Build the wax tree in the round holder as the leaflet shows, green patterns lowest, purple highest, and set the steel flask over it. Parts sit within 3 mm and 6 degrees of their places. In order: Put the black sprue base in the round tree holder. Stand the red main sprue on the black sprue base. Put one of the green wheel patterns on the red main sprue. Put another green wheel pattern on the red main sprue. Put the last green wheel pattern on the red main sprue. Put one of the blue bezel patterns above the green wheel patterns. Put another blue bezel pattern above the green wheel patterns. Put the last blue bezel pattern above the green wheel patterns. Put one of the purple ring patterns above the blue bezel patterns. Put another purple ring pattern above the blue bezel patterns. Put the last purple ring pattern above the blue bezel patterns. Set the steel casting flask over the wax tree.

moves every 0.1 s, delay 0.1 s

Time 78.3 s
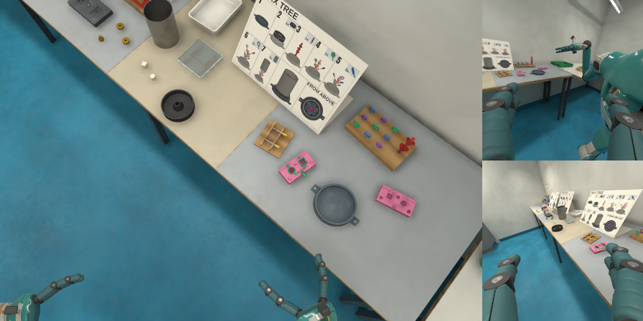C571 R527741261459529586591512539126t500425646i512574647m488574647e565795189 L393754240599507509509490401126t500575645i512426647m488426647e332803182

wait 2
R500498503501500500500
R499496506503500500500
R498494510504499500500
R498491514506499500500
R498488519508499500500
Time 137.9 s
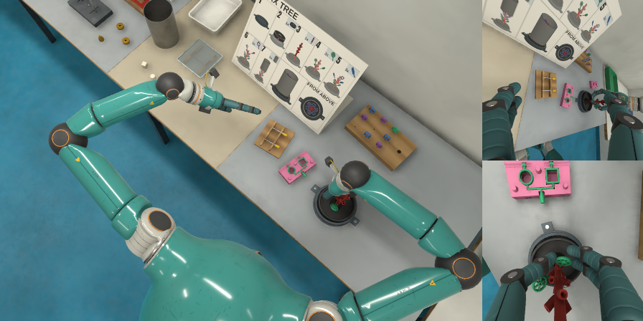C571 R569788324503599511581491557017t500483645i512514646m488520647e617722263 L497759379579562503556431454126t500573646i512429647m488428647e385733344

Rt500502500m500496499
Rt500501500m500498500
Rt500499500i500501500m500501500
Rt500498500i500503500m500502500
Rt500496500i500504500m500503500
Ri500504500m500503500
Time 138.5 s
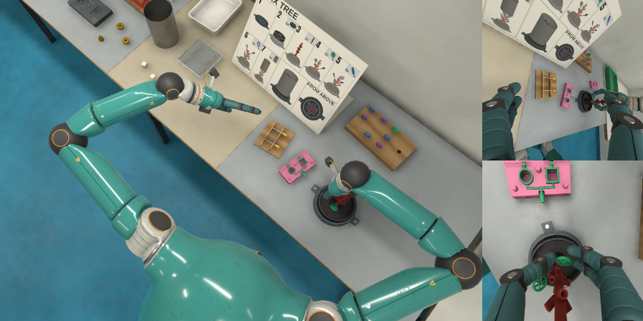C571 R569789324503599510581492557021t500481646i512516646m488522647e617722263 L497759379579562503556431454126t500573646i512429647m488428647e385733344

Rt500497500i500504500m500502500
Ri500504501m500499500
hold
Rt500499500
R500498501
R499491504
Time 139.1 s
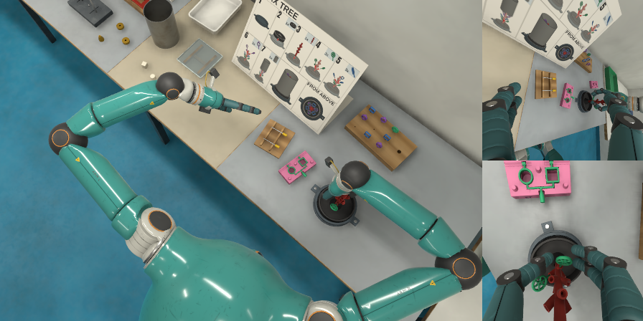C571 R569789324503599510581491557027t500478646i512521647m488522647e617722263 L497759379579562503556431454126t500573646i512429647m488428647e385733344

R498483509500501500500
R500478514502505498500
R505477519505510495500
R519482528510518492500e492487507
R533489535514524490500
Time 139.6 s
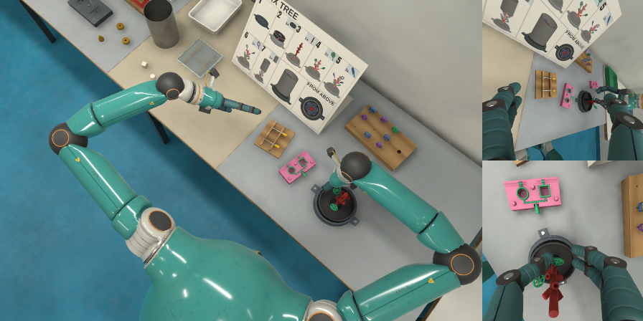C571 R570780330507599513585487551028t500477646i512521647m488522647e614719266 L497759379578562503556431454126t500573646i512429647m488428647e385733344

R542494539517526490500
R546498540519527491500
R548501540521526492500
R549504540522524493500
R549506540523523494500
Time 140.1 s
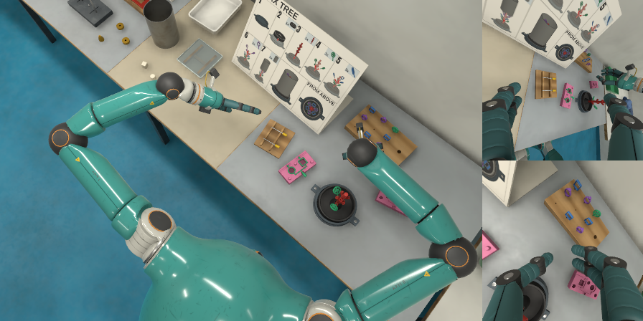C571 R592777351534588533593464499028t500477646i512521647m488522647e612719269 L497759379578562503556431454126t500573646i512429647m488428647e385733344

R548508539524522495500e499515510
R543511535525520495500e499517510
R537514530524518496500
R526520522521514497500
R517521514517509498500
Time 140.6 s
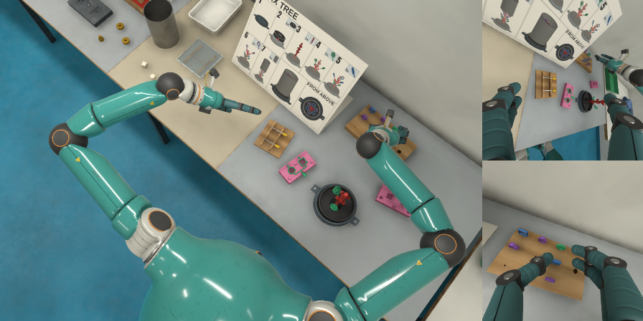C571 R616781371557566548580468450028t500477646i512521647m488522647e612728275 L497759379578562503556431454126t500573646i512429647m488428647e385733344

R508521507510505499500
R503515502
R500508500
hold
hold
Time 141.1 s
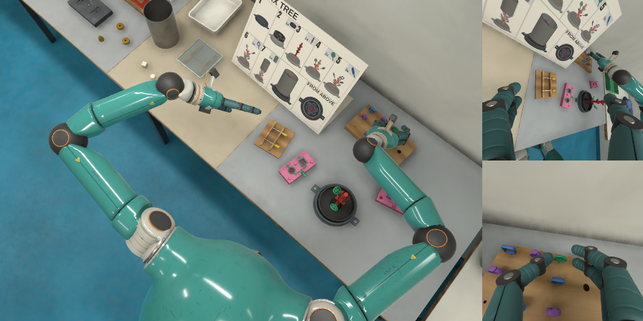C571 R621789375563557553574475438028t500477646i512521647m488522647e611735277 L497759379578562503556431454126t500573646i512429647m488428647e385733344

hold
hold
R502506502
R505512504
R506515506499500500500
R506513506
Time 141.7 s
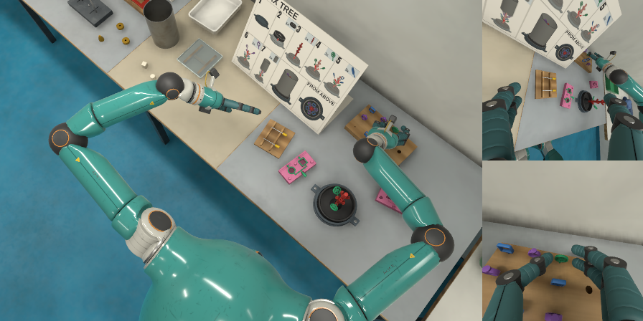C571 R622791375563557553574475438028t500477646i512521647m488522647e611737278 L497759379579562503556431454126t500573646i512429647m488428647e385733344

R505511504
R504508503
hold
hold
R500500500
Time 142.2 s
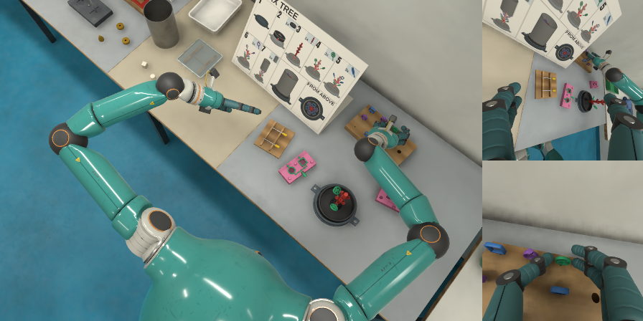C571 R624796378563557552574475438028t500477646i512521647m488522647e610740280 L497759379579562503556431454126t500573646i512429647m488428647e385733344

hold
Rt500505500i500496500m500495500
Rt500506500i500495500m500494500
Ri500495500
Rt500501500i500498500m500498500
Rt500504498i500498499m500496498
Rt500505498m500495498
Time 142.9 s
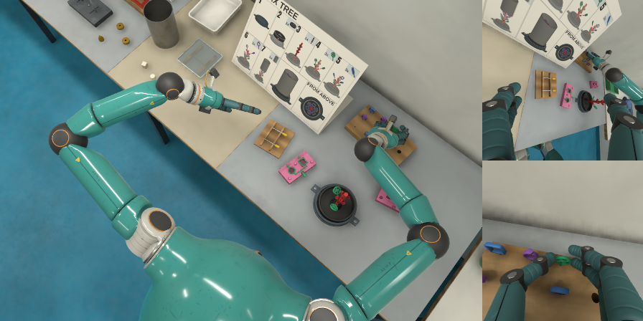C571 R624796377563557552574475438021t500481646i512517647m488519648e610740280 L497759379579562503556431454126t500573646i512429647m488428647e385733344

Rt500506498i500497499m500494498
hold
Rm500493498
Rt500504499
hold
R500497499
R500493499
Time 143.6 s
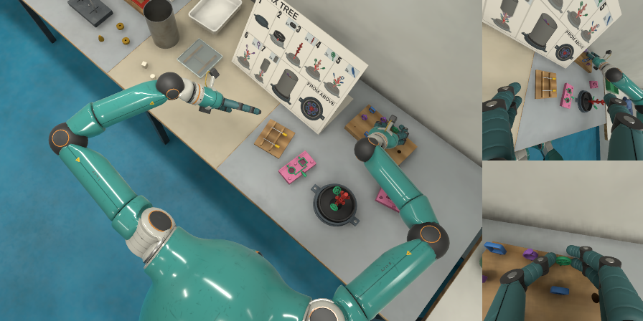C571 R624796377563557552574475438018t500482645i512514646m488519647e610740280 L497759379579562503556431454126t500573646i512429647m488428647e385733344

R501485500501500501500
R500478499
R498473496500503504500
R494473489499506509500e501479494
R486476474498510516500e505478487
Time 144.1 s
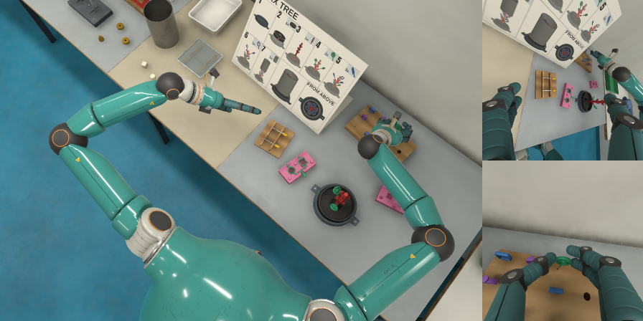C571 R624788376562559552574477437018t500482646i512514646m488519647e611735278 L497759379579562503556431454126t500573646i512429647m488428647e385733344

R479481458497514521500
R474488447495517524500
R473491443495519523500
R471494442494519522500
R471496442493520521500e508490476
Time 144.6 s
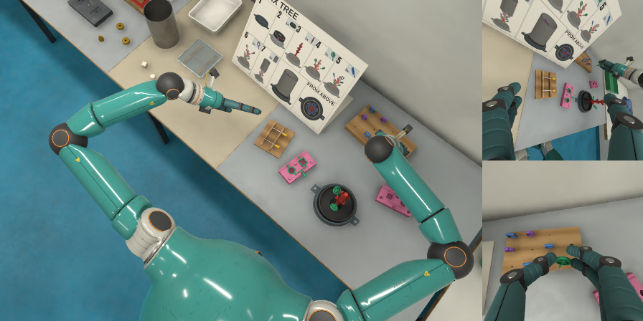C571 R614779357550579536562496422017t500482646i512514646m488519647e616726267 L497759379579562503556431454126t500573646i512429647m488428647e385733344

R470499442491521520500e507491477
R470500443490521519500e506494479
R470503449490521517500e505496482
R472505456490520515500
R474509469491517512500
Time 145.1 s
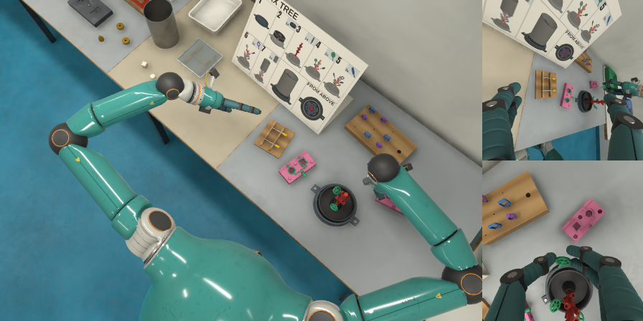C571 R596778324524597508526501403017t500482646i512514646m488519647e620722255 L497759379579562503556431454126t500573646i512429647m488428647e385733344

R477512481492513510500
R482513492495508506500
R488510499
R494506500499501501500
hold
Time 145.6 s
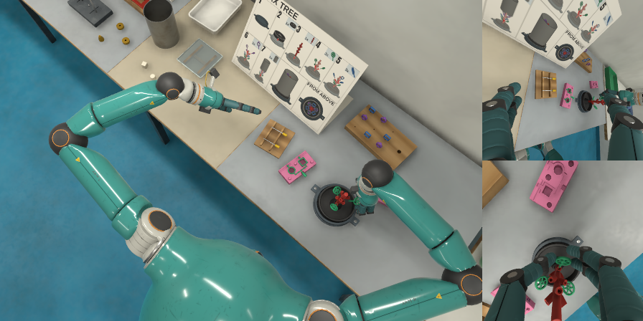C571 R585784314511599494507494400017t500482646i512514646m488519647e620724255 L497759379578562503556431454126t500573646i512429647m488428647e385733344

hold
hold
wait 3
R499501500
R498503500
R497505501499500500500
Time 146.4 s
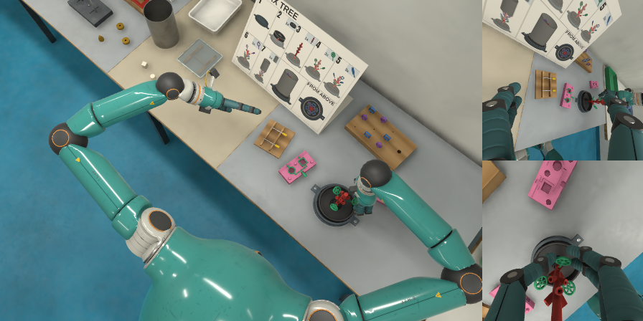C571 R585785314510599494507493400017t500482646i512514646m488519647e620724256 L497759379578562503556431454126t500573646i512429647m488428647e385733344

R497505501
R496505501
R496504501500499500500
R496504501500498500500
R496504502500497500500
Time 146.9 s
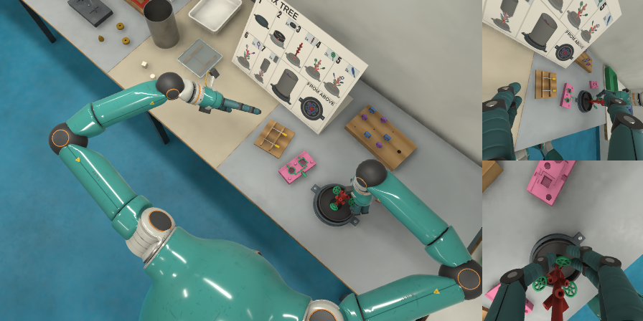C571 R583787314511599493507492401017t500482646i512514646m488519647e619725258 L497759379578562503556431454126t500573646i512429647m488428647e385733344

R496504502500497500500
R497503501500498500500
R499501500
hold
hold
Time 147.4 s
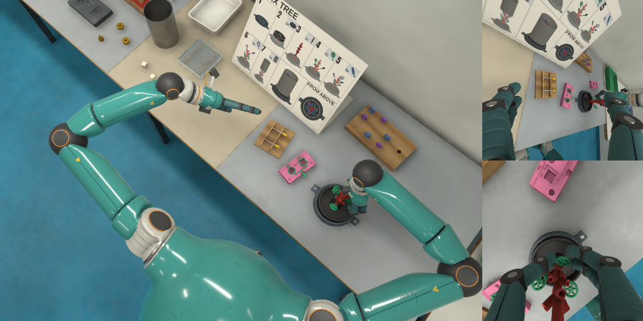C571 R582788315511599493511492401017t500482646i512514646m488519647e619726259 L497759379579562503556431454126t500573646i512429647m488428647e385733344

Rt500502499m500496499
Rt500501500m500499500
Rt500499500i500501500m500501500
Rt500497500i500503500m500503500
Rt500496500i500505500m500504500
Rt500496500
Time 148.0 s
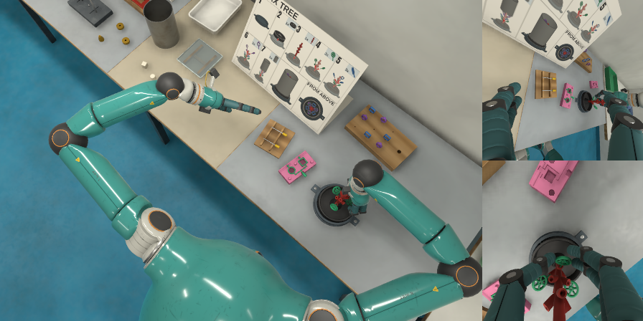C571 R582788315511599493511492401021t500480646i512515646m488521647e619726259 L497759379579562503556431454126t500573646i512429647m488428647e385733344

Ri500505501m500501500
hold
Ri500503501m500499499
hold
R502497500
R505489499i500501500
R509481500501498499500
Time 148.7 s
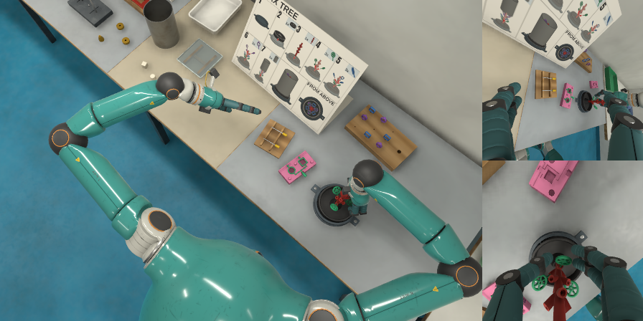C571 R582788315511599493511492401028t500477646i512521647m488522647e619726259 L497759379579562503556431454126t500573646i512429647m488428647e385733344

R512477503503495497500
R513479513505492495500
R514485530507487491500e494494512
R515490546508482487500e490495523
R514495556508481485500e488499529
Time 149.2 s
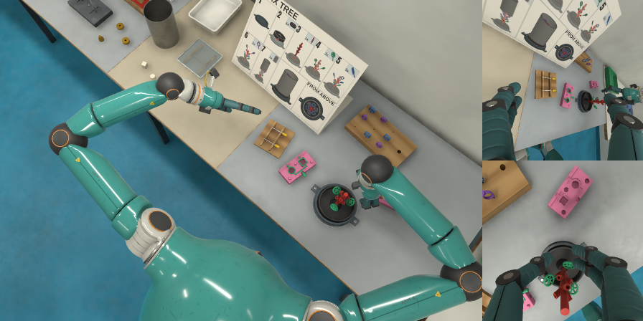C571 R588778321519598502523498403028t500477646i512522647m488522647e618722258 L497759379578562503556431454126t500573646i512429647m488428647e385733344

R513499560508481484500e486503532
R512502561508482483500e485504531
R512504561507483483500
R512504562507483483500
R512506561506483482500
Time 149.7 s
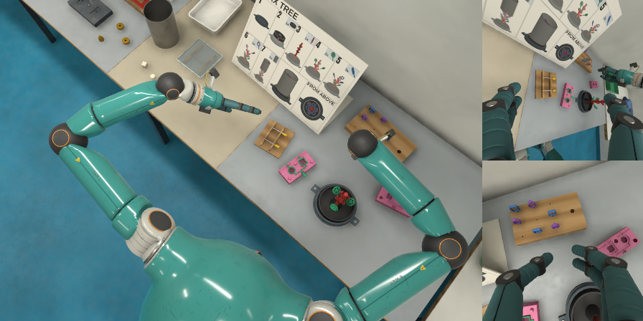C571 R595777350539589522551499414028t500477646i512522647m488522647e610724275 L497759379578562503556431454126t500573646i512429647m488428647e385733344

R512508560505484480500
R511510558505485480500
R510512552504486481500
R508516542504488482500
R505520529503490485500
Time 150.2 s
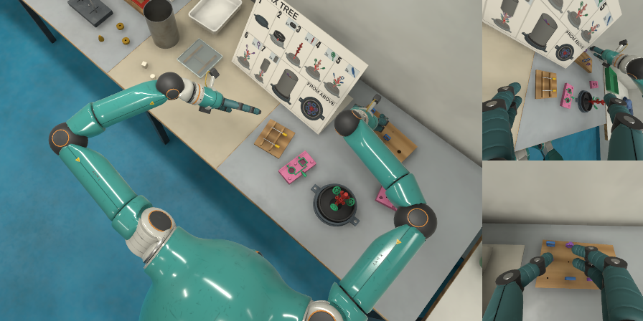C571 R602780382557571542571484431028t500477646i512522647m488522647e599730291 L497759379578562503556431454126t500573646i512429647m488428647e385733344

R503522518502493489500
R502518508501496494500
R501513502
hold
hold
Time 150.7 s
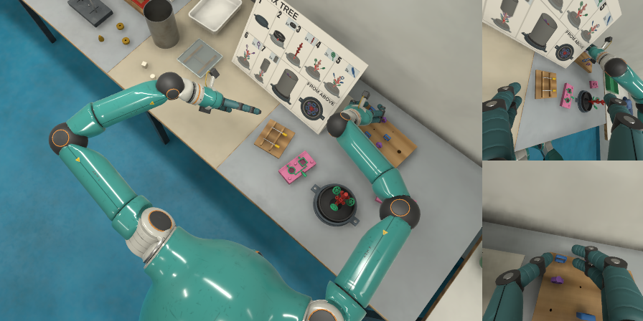C571 R604789393563557552575471440028t500477646i512522647m488522647e594737296 L497759379578562503556431454126t500573646i512429647m488428647e385733344

hold
R500500500
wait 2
R502505502t500502500i500499500m500499500
R505511505501501500500t500506498i500496499m500496499
R507514506t500502500i500498500m500497500
R506513505t500506498i500496499m500496499
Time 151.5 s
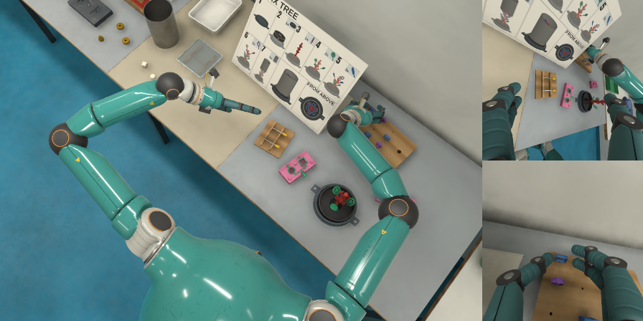C571 R605791394563557552575472440027t500478646i512522647m488522646e594739297 L497759379579562503556431454126t500573646i512429647m488428647e385733344

R504510504t500499501i500500501m500500501
R503507503i500501500
Rt500497501
R501501500
hold
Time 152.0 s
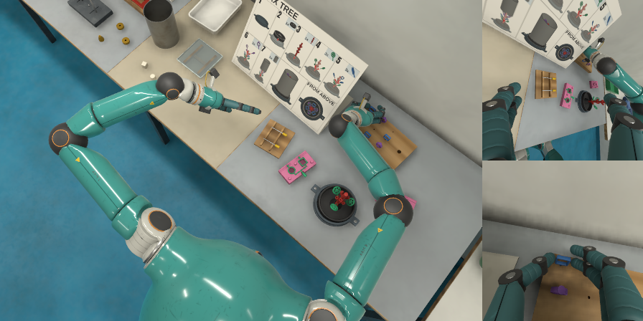C571 R608797396564557552574472439023t500480645i512520646m488520647e592742298 L497759379578562503556431454126t500573646i512429647m488428647e385733344

hold
Rt500504500i500496500m500495499
Rt500505500m500494499
Rt500505500i500496500
Rt500501500i500501500m500499500
Rt500504498i500499499m500497499
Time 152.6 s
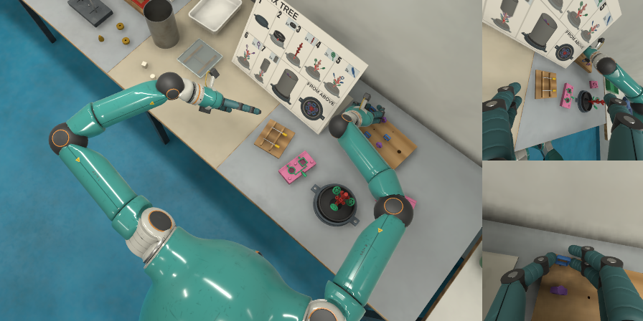C571 R608797396564557552575472439018t500482646i512517646m488517647e592742298 L497759379579562503556431454126t500573646i512429647m488428647e385733344

hold
Rt500505498i500497499m500495498
hold
Rt500503499i500498500
hold
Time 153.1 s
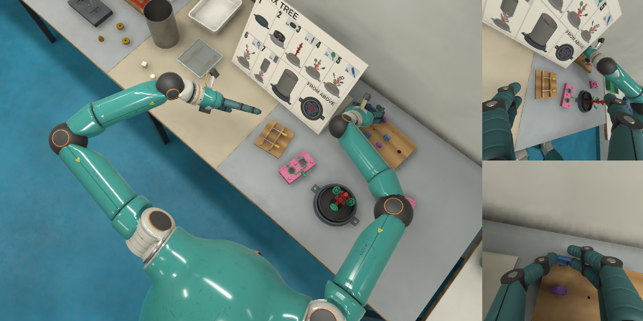C571 R608797396564557552574472439015t500484645i512515645m488517647e592742298 L497759379578562503556431454126t500573646i512429647m488428647e385733344

Rm500495499
R500497500
R500493500500499501500
R500486500e501487499
R500480499499499500500e501484498
R497475497494496499500
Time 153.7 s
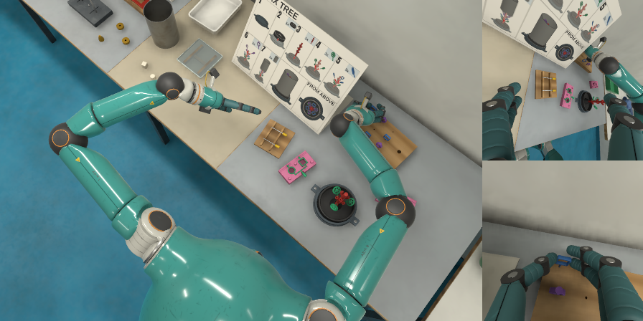C571 R608795396563557553575473440015t500484645i512514645m488517647e593740297 L497759379579562503556431454126t500573646i512429647m488428647e385733344

R494475491488492498500
R486475478480484497500
R477478465473477496500
R470482456470472496500
R466486451470469497500
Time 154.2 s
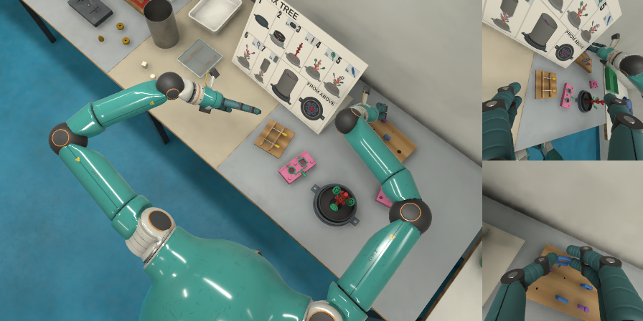C571 R602781387554569548584456468015t500484645i512514645m488517647e598727291 L497759379579562503556431454126t500573646i512429647m488428647e385733344

R465489449472468498500
R464491448474468499500
R464492448476467501500
R464493448477466502500
R465494448479465503500e509489480
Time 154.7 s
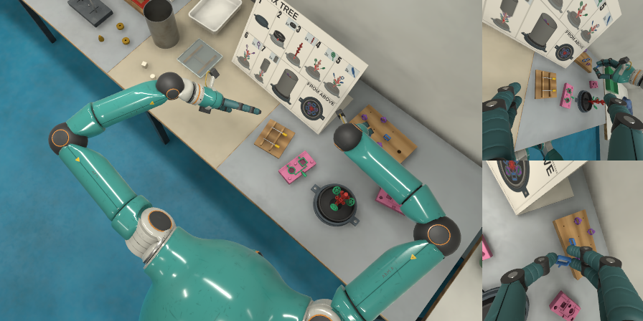C571 R583776360532588535579455541015t500484645i512514645m488517647e605716278 L497759379579562503556431454126t500573646i512429647m488428647e385733344

R465495448481464504500e509491480
R467496448483462505500e510497481
R469497450485461507500e511502482
R475500455487463508500e511504483
R483503463490467508500e510506485
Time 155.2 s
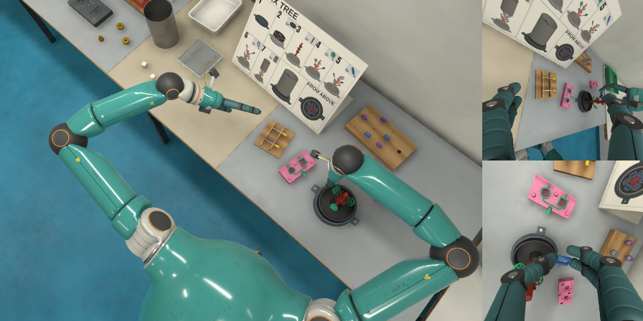C571 R564773332507598518533481592015t500484645i512514645m488517647e611713268 L497759379579562503556431454126t500573646i512429647m488428647e385733344

R492507473493473507500e510509486
R500510481495479506500e509511488
R505510490497488504500
R507508495498495502500t500502500m500494498
R505506498
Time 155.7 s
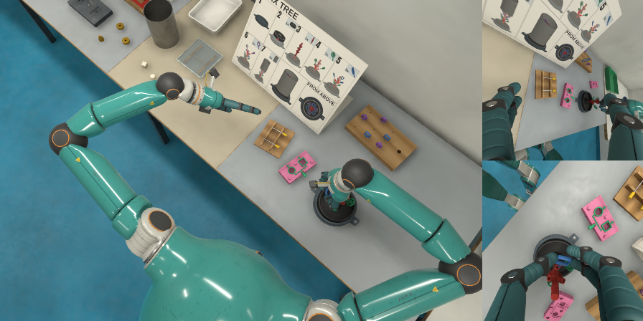C571 R560776319491599506492494599015t500484645i512514645m488517647e616717260 L497759379579562503556431454126t500573646i512429647m488428647e385733344

hold
hold
Rt500504499
hold
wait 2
R501501501500499501500
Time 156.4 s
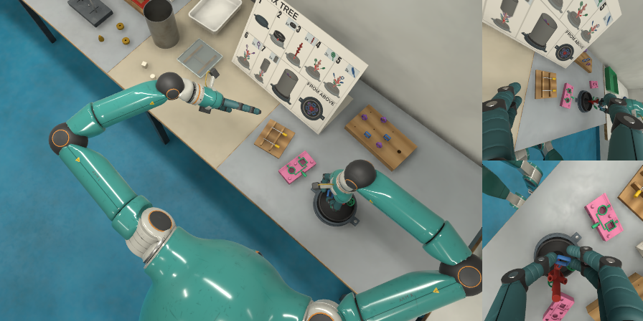C571 R561778318490599504490495599015t500483646i512514645m488516647e616718260 L497759379578562503556431454126t500573646i512429647m488428647e385733344

R503502501501498504500
R504504500501499505500
R504505499
R504504499
R504504499
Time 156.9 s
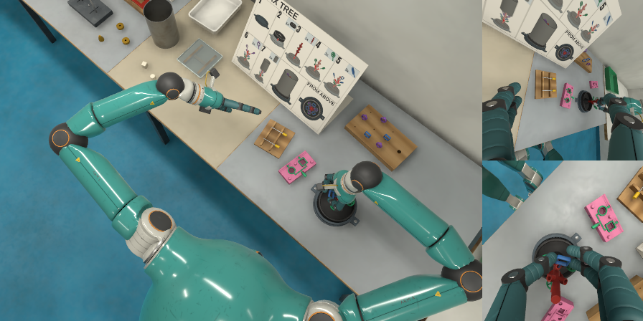C571 R563779318485599505489493599015t500483646i512514645m488516647e618719257 L497759379579562503556431454126t500573646i512429647m488428647e385733344

R504504499
R504504499
R503503500
hold
hold
